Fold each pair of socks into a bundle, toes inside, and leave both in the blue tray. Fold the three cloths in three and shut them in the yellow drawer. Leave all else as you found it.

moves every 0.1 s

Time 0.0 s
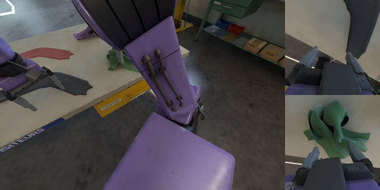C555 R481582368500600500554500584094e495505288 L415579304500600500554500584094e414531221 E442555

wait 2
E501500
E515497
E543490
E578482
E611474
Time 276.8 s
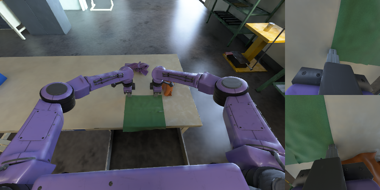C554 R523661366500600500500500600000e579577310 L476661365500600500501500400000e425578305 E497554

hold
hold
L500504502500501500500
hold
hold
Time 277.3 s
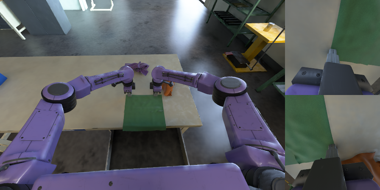C554 R523661367500600500500500600000e578577310 L476661366500600500500500400000e426578305 E497554

hold
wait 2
R501504504 L499503503
R501504507 L499504506500499499500
R501504509 L499504508
R500504510500499500500 L499504510
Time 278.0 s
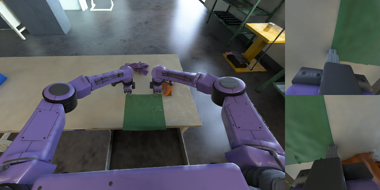C554 R523661368500600500500500600000e577577311 L476661367500600500501500400000e427578305 E497554

R500504509 L500504508500499500500
hold
hold
hold
hold
R501494501 L499493501
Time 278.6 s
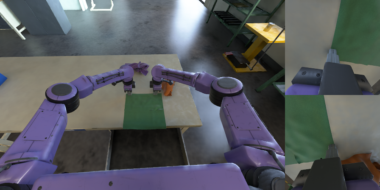C554 R523661370500600500499500600000e576577311 L476661369500600500501500400000e429579305 E497554

R502484501501499499500 L499484499501499500500
R503477498507499499500 L499477496507499500500
R504475492514499500500e531479493 L499475490514499500500e467474496
R505478482520499500500e541478488 L499478480520499501500e460472492
R506482475522500501500 L500482474521500500500
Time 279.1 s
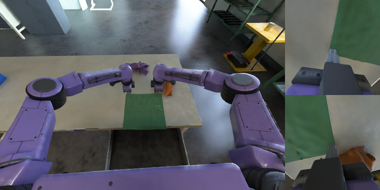C554 R525653367501599514498486599000e583571309 L476653365499599514502514401000e420571304 E497554

R504488478517500501500 L500489478516500500500
L501494486
hold
hold
hold
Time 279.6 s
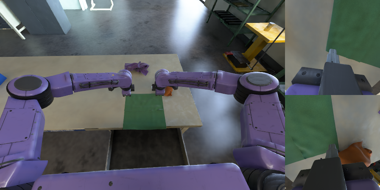C554 R525651362500597526498474597000e591567305 L476651361499597525502525403000e413566301 E497554

hold
R504495485507499500540 L499496486508500500540
R506492472514499500540 L498492472516500500540e481485491
R508491461521499501536 L498491461522500500540e476482488
R508492457524499501500e532498481 L499491457524500500512e477487488
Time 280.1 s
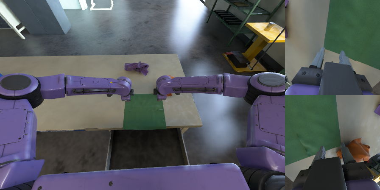C554 R527649355500592539497461592052e597565302 L475649353499592539502539408052e408563299 E497554

R507494458525500501500e529505482 L499494458525500500500e482495491
R506496460525500501500 L498497460525500500500e488502494
R506498461525500501500 L497499461525500500500e493507497
R505499460525500501500 L497500460525500500500e497513500
R506500458525500501500 L496500458525500500500e500523501
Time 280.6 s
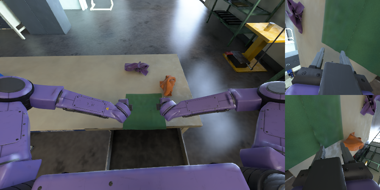C554 R530648339499575567497433575052e605569297 L474648338498574567502567426052e403563297 E497554

R506500456525500501500 L497500456525500501500
R505501455525500501500 L497501454526500501500
R505501453525500501500 L498501452526500501500e509550503
R504502448525500501500e487546500 L499502448525500500500
R504503443524500501500e481549501 L500503444524500500500
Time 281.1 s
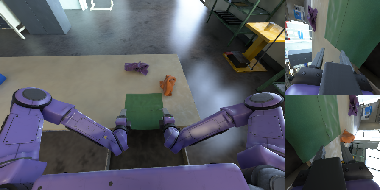C554 R532648321498550587499413550052e606581295 L472648320498549587501587451052e405577298 E497554

R502507439522500501500e478557497 L501507440522500500500
R500511439520499501500e482565486 L502512438520500501500
R499518445515499500500e487564477 L503519444515500501500
R499524453510499500500 L503525453510500501500
R499528469504500499500 L502528470504500501500
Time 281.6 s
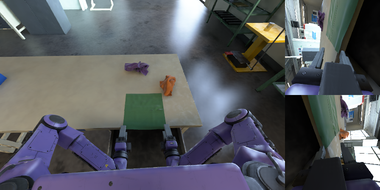C554 R533653301497530595500405530052e600603291 L473654299498529596502596471052e406607287 E497554

R500528484500500499500 L501528485500500501500
R500521495 L501521496
R500513500 L500513500
hold
R500502500499500500500 L500502499499500500500
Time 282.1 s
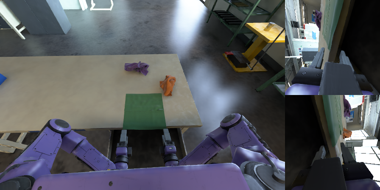C554 R532660298497531595499405531052e598609288 L474660297497530595501595470052e408612284 E497554

hold
hold
R499501506 L500500506
R499501511e494492510 L500500511
R499502516e491488515 L500500516499501500500
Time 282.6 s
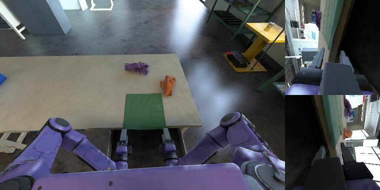C554 R532660300497531595499405531052e597608289 L474660299497530595501595470052e408611285 E497554

R499502518e490486517 L500501518
R499502518e491486515 L500501519
R499501518e493487512 L500501518
R500500513e495490508 L499500513
hold
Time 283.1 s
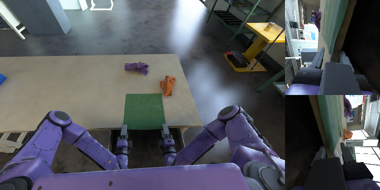C554 R532661306497531595499405531052e594603295 L474661305498531595501595469052e410605290 E497554

hold
hold
hold
R500500500500500500492 L501500500500500500492
hold
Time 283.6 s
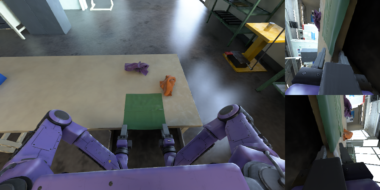C554 R532661307497531595499405531044e594602295 L474661305498531595501595469044e410604291 E497554

R500500500500500500492 L500500500500500500492
hold
R500500500500500500492 L500500500500500500492
L500500500
R500500500500500500492 L500500500500500500492
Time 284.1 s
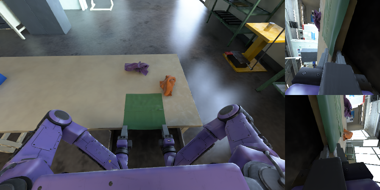C554 R532661307497531595499405531019e594602295 L474661305498531595501595469019e411604291 E497554

hold
R500500500500500500492 L500500500500500500492
hold
R500500500500500500495 L500500500500500500495
hold
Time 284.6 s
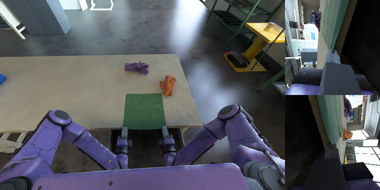C554 R532661307497531595499405531004e594602295 L474661305498531595501595469004e411604291 E497554

R500500500500500500497 L500500500500500500497
hold
hold
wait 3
R500494499498500500500 L500494499498499501500
R500487500496501500500 L499487500496499501500
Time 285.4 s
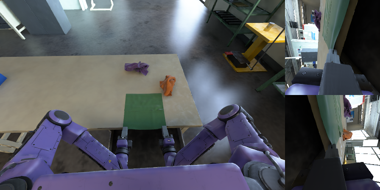C554 R532660307497532595499405532002e594602295 L474660305498532595501595468002e410604291 E497554

R500477504491503499500 L499477504491497501500
R500471509485504497500 L499471510485496502500
R500469518481506496500 L499469518481494502500
R499469525478506496500 L500470525478494503500
R499472530477506496500 L499472530476494503500
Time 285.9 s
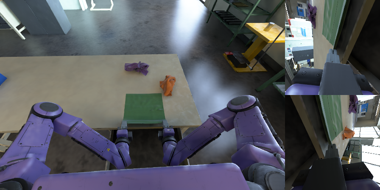C554 R532651311504548588498412548002e598590299 L473651310492548587501588452002e406594294 E497554

R498474531476505497500 L500474531475495502500e486451507
R498476530475503498500 L500476530475496501500e483455502
R498477528475502499500 L500477528475498500500e482461497
R498478528474501499500 L500478528475499499500e481468494
R498480528474500500500 L500480528475500499500
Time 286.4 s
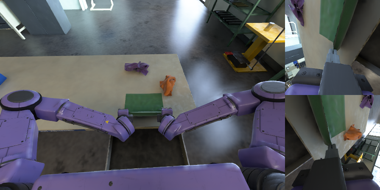C554 R532642323510573568498432573002e603570299 L473642321486573567502568426002e401577295 E497554

R498484529475500500500 L500484529475500498500
R499488529475499501500 L500488530475501498500
R499494530475499501500e502491498 L500494530475501498500
R499498531475499502500e496497502 L500499531475501497500
R498504532475499503500e492501506 L500504531475500496500
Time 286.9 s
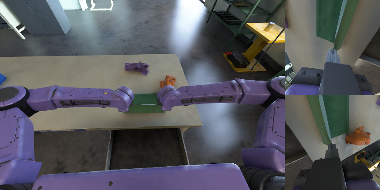C554 R532638334510591540498460592002e605563297 L473638332488591539502540408002e399571295 E497554

R498508533475499503500e487505510 L499508533475500495500
R498511533475499503500e481508514 L499511533475501495500
R498514533475499503500e477511516 L499514533475501495500
R499516532475500504500e472514518 L499517532476501495500
R499519532476500504500e470519518 L499519532476500495500
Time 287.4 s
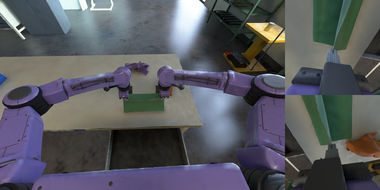C554 R531642346507600507498493600002e598566302 L472642345493600507503507400002e405575298 E497554

R499523532476500504500 L499523532477500495500
R499527532477500504500 L499527532477499495500
R500530529478501503500 L499530529479499496500
R500529525480501503500 L499529525480499496500
R500525519484501502500 L499525520484500498500
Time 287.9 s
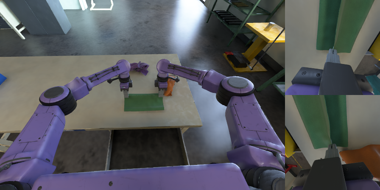C554 R531653359501596474498526596002e582575309 L472653357500596474503474404002e424582303 E497554

R500519514488500501500 L499519513487500499500
R500512508493500500500 L499512507
hold
L499502500499500500500
hold
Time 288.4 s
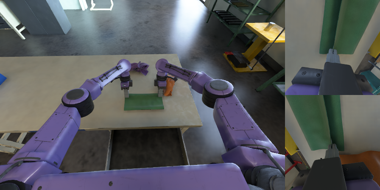C554 R531657361501594466498534594002e570581311 L472657360501594465503465406002e439586304 E497554

hold
hold
R500500500499500500520 L500500500500500500520
hold
L500500500
